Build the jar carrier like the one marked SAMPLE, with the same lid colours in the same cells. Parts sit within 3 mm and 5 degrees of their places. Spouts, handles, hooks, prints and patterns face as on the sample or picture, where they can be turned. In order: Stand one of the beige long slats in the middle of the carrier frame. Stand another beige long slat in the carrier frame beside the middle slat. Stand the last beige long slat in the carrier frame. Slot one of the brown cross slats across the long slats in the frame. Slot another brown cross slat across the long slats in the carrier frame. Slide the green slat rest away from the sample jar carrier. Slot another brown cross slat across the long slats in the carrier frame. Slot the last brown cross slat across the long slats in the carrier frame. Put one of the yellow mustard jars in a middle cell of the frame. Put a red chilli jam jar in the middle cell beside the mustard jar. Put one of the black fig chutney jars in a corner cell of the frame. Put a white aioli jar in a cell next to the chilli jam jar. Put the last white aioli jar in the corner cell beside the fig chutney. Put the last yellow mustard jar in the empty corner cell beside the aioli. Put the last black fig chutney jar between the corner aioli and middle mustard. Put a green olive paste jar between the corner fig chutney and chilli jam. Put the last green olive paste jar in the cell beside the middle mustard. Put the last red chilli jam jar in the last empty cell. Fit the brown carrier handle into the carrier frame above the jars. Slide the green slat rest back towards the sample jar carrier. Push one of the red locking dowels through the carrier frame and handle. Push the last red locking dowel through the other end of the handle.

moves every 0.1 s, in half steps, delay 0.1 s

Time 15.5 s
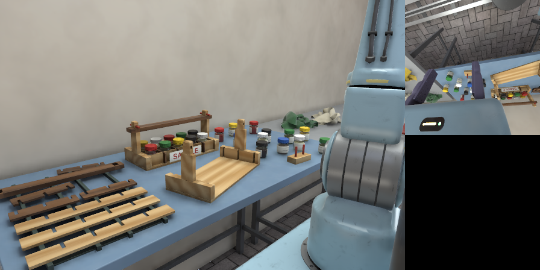C516 R622532442500600501425501433072e580446382

hold
R485500498499504499500
R459498494499510499500
R427502488497518497500
R400512482496524496496
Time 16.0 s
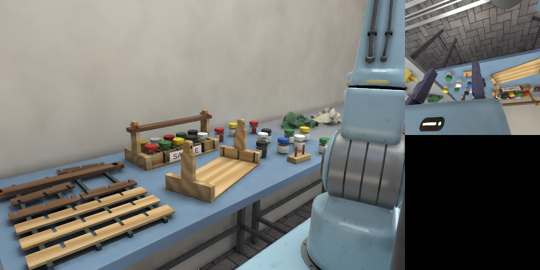C516 R616531441501600500422501437072e578445380

R383520481495528494500
R379524480495528494496
R376528480495530494500
R378530481495530494496
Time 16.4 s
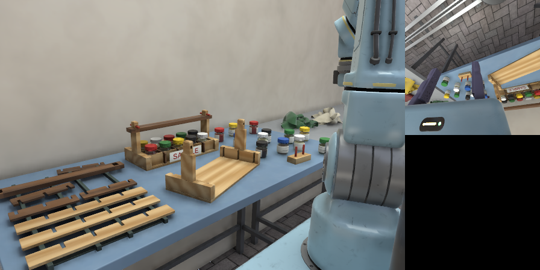C516 R587537436505600495410503457064e568443373

R379530480495530494500
R379530480496530493497
R382530480496528493500
R381532481497530494496
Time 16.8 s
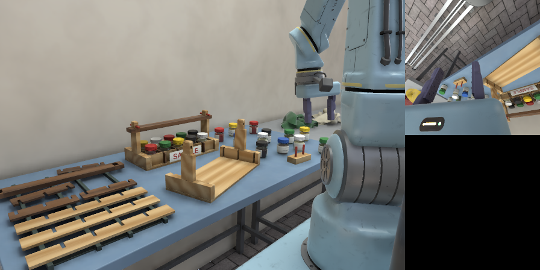C516 R560544432509599490403507478057e563443373

R383530481497530494500
R381532481496530493497
R381532481498528491500
R382532483498528491497e466518561
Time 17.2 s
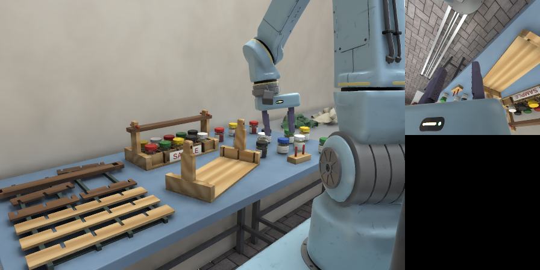C516 R534551427513598486401513500050e557445383

R381534481499530493500e458524567
R379536483499530493497
R382534483498528491500
R381536481499530490496
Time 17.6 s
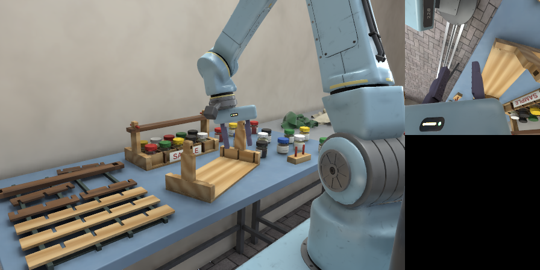C516 R508558422516597482404520521044e545451397

R382536483499528490500
R383534481499528490500
R380538484499528490500
R380538484500528492500
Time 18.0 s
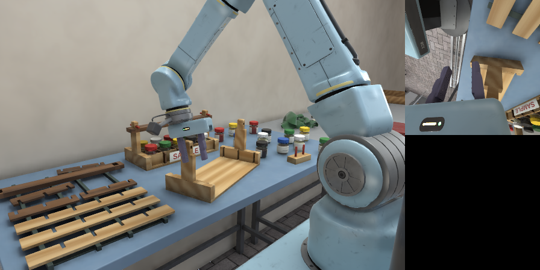C516 R486565418519596478411527538041e531458403

R382538483502528490500
R385538483501528489500e411568515
R385540483501528489500e412574513
R386542484501526489500
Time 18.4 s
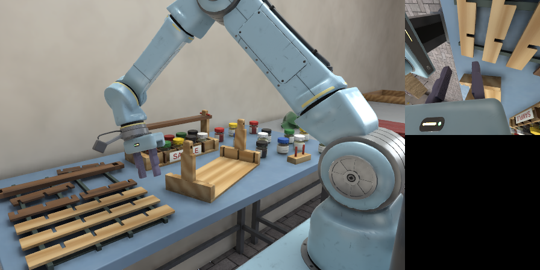C516 R460573414523594474424534555041e510472407

R389542484502526490500
R400542488502524490500
R421536490502518493500
R446530494502512496500
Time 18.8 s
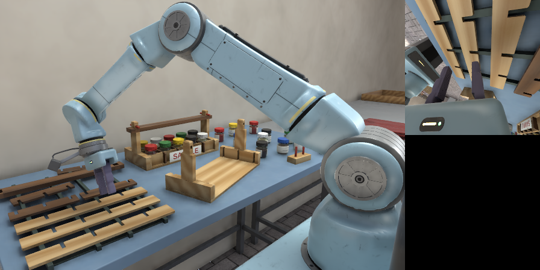C516 R437582410526592470438539568040e491490406

R472520499
R490508501500502500500
R499500501
hold
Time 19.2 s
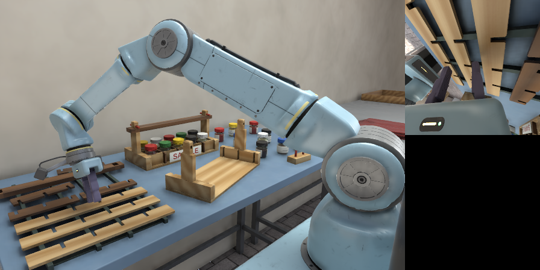C516 R431585409526592470442540571041e485497405

hold
hold
R505516490
R509532481499500501500
R511538479
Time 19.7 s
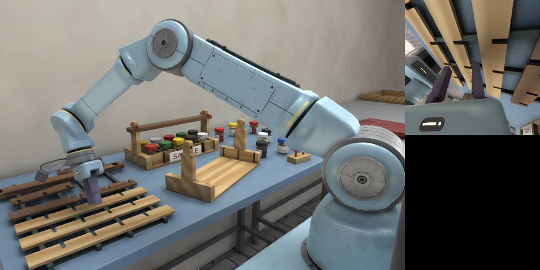C516 R432589407525592469442540571041e485498405

R511532488
R508522490
R506512492
R505508493
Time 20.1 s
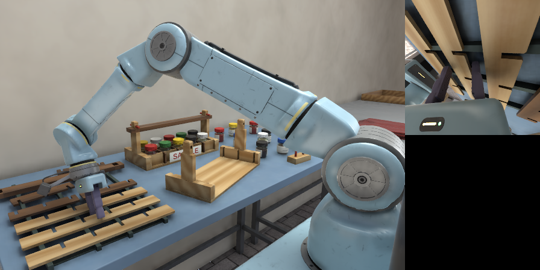C516 R434594404525592469442540571041e484499405

R504508496
R504508496
R505508493
R506508492
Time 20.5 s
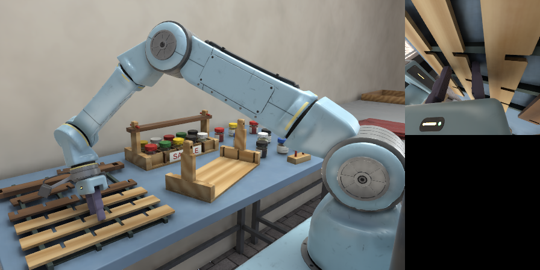C516 R434594404525592470441539571041e484498404

hold
hold
hold
R504508496499500499460
hold
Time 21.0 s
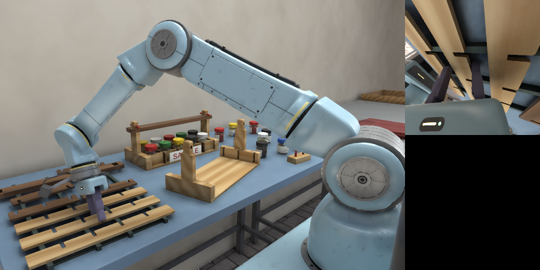C516 R435594404524592470441539571041e485498404

hold
hold
hold
R500512500
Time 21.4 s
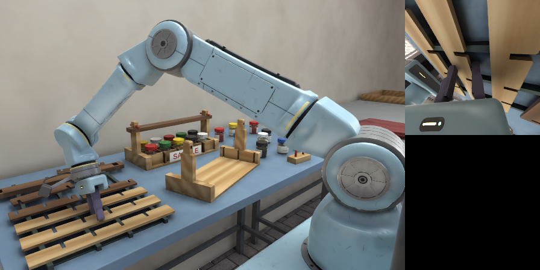C516 R435594403526591468442541571027e485498404

R501508499508500506500e507490499
R503500497520500517500
R504494496529500523500
R505494493533500524500
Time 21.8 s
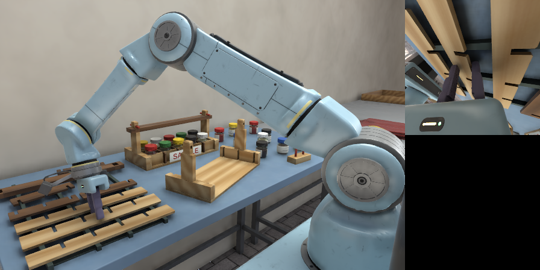C516 R435592403519595476440531574024e486494403

R504500496533500524500
R504500496533500524500
R504500496530500524500
R506500495530500524500
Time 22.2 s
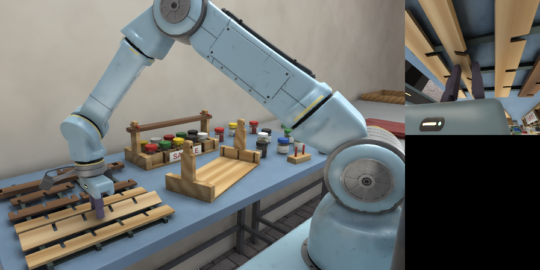C516 R436589402499600500437499577021e491480391

R506500492525500518500
R508502490511500506500
R506504492500500500500
R507500493496500496500
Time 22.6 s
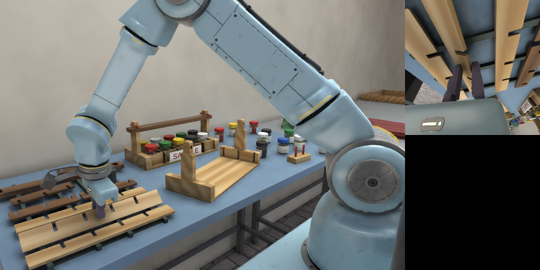C516 R437588401491599510437487577018e492475384

R507496493493500493500
R504498496493500493500
R503496497492500494500
R504494496492500494500
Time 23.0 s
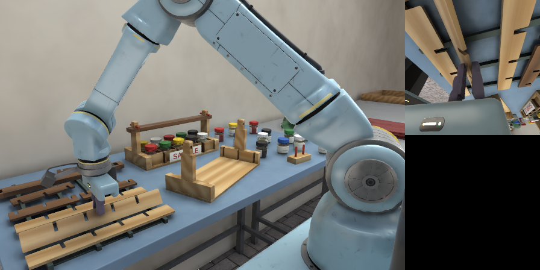C516 R438585399496600504437494577010e493475386

R504494499495500494500
R501492501497500497500
R500490500
R500494500
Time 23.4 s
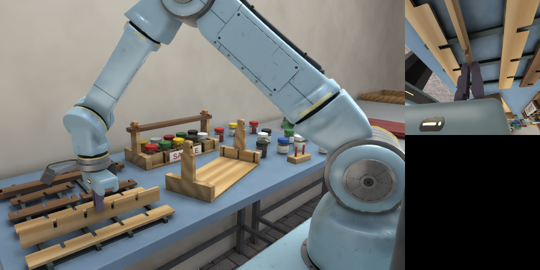C516 R439584399499600500437499577005e494475388

hold
hold
R500472500
R500440500e528470499
R500406500
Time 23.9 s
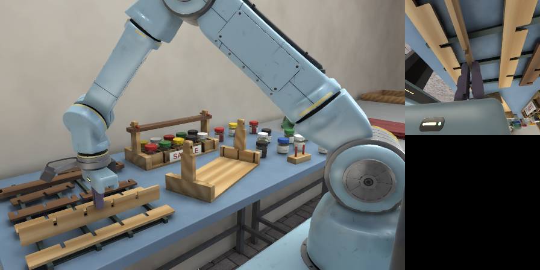C516 R439581399499600501437499577005e496473387

R500390503
R503392503
R514406512
R535422539
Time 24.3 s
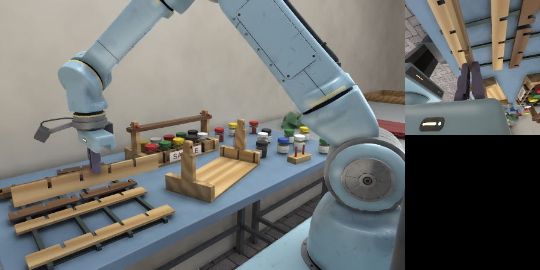C516 R439556399499600501437499577005e508461384

R561436564500498500500
R579452582
R585464588499496499500
R585474588
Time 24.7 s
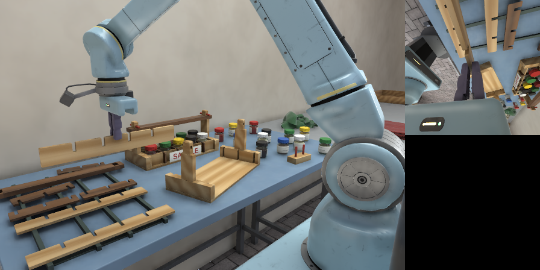C516 R453543414499600500435499576005e522455387

R586480589500498500500e553486522
R587484591500498500500e551490524
R590488594501498499500e543494523
R587492591501496499500
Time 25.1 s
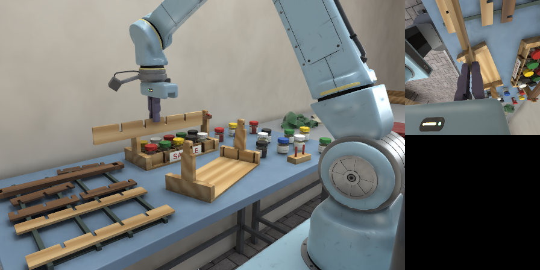C516 R470539431499600500434499575005e531453390

R587496591
R587502591500498500500
R586508589500498500500
R586516589500498500500
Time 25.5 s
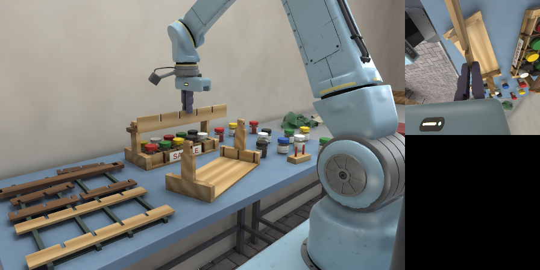C516 R490539452499600500432499573005e538453396

R582524585500498500500
R569540570500498500500
R550556549
R524572527
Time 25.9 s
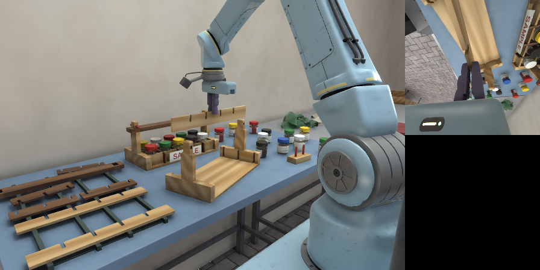C516 R507544470499600500431499572005e542456406

R507584507e495526539
R499588499
R500588497
R499570499
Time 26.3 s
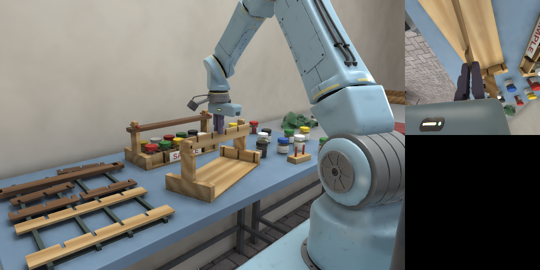C516 R510562473499600500431499572005e541462416

R500548500
R500524500
hold
hold
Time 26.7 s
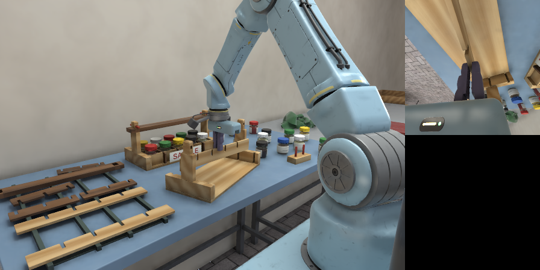C516 R510573473499600500431499572005e538467421

hold
R493500507501490499500
R485502511500482497500
R485502511500482497500
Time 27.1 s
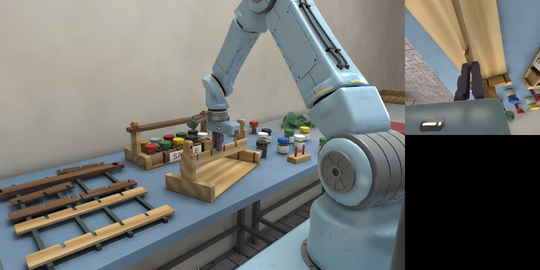C516 R509573474500600501427499569005e538467421

R490502507500484500500
R498502504500488500500
R507502502500492500500
R510500496500490500500
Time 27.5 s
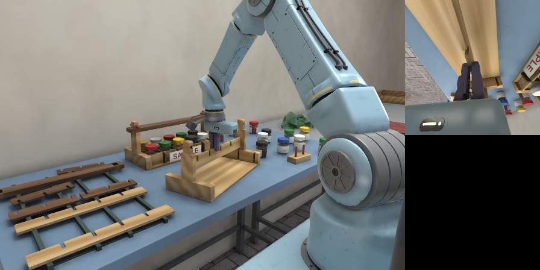C516 R508574475501600501420500561005e537469423

R513500494500488500500
R512500492500490500500
R509500495500494500500
R504500496
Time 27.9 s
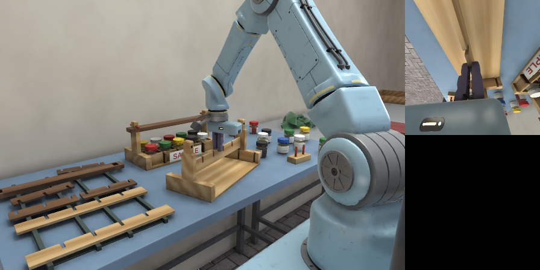C516 R510574474501600501416500554005e539468422

R501500499500498500500
hold
hold
R499504501
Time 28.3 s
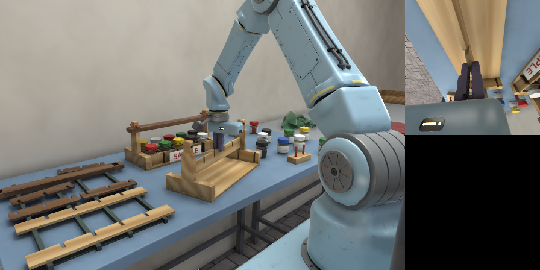C516 R510574474501600501415500553005e540468422

R499508501
R500510500
R500510500
R500514500
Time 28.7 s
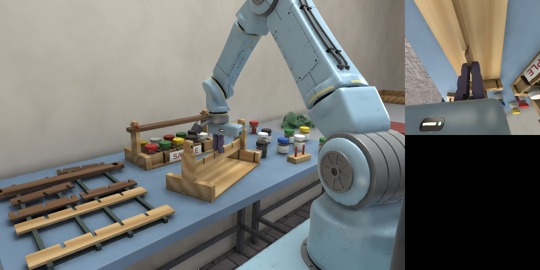C516 R510576474501600501415500553005e539468423

R500518500
R500522500
R500524500
R500526500
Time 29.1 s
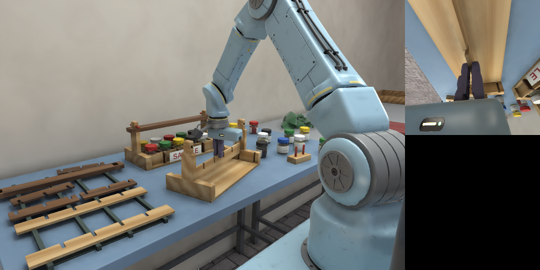C516 R510580474501600501415500553005e539470425

R500524500
R500520500
R500516500
R500510500
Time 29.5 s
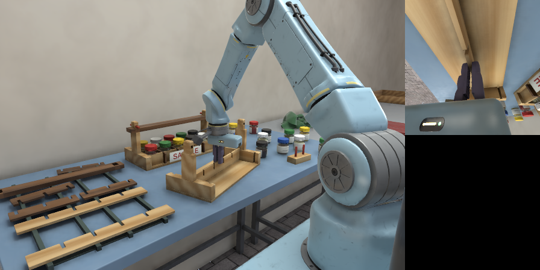C516 R510585474501600501416500554005e537473427

R500506500
R500504500
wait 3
R500502500500500500510
R500502500500500500507
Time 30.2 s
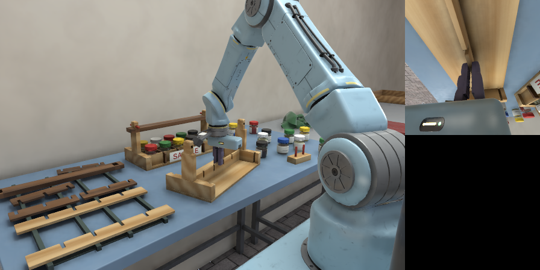C516 R510586474501600501416500554005e537474428

hold
hold
hold
R499498501
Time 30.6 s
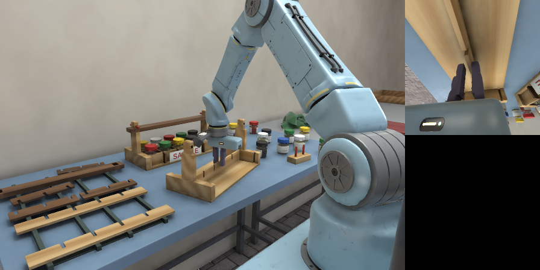C516 R510586474501600501416500554013e537474428

R496494501
R496478501
R493460498
R471450483496504498500e498476474
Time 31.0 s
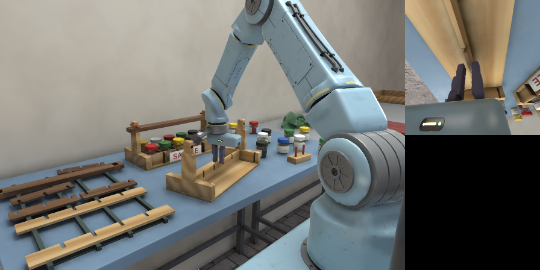C516 R509581474501600501416500554013e537471425

R442450466493506495506
R416458452490508492500
R401470441489510491511
R390480438491512490500
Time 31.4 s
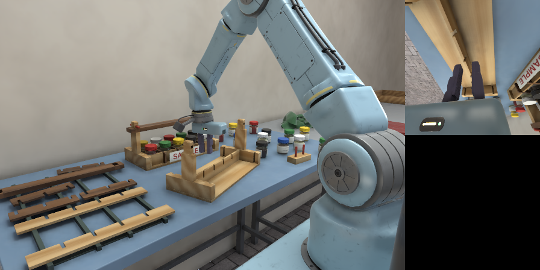C516 R493572464505600494419508558024e529469418

R389490436491512490506
R393496438489510491500
R394500437489510491505e435532488
R391504436491510490500e433540488
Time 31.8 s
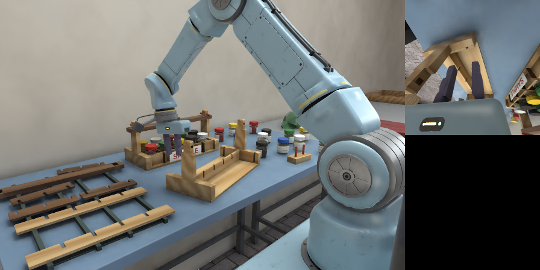C516 R472570452511598487425517563032e517472414

R389508436491510490506e427548485
R391512436491512490500e426556484
R393516438491512490500
R393522438491510490500
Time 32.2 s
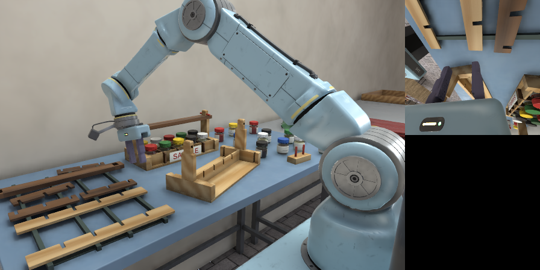C516 R445573436519596477433529568040e497487410

R397528440491510490500
R407536444492510491500
R419544452493508493500
R448544469496504496500
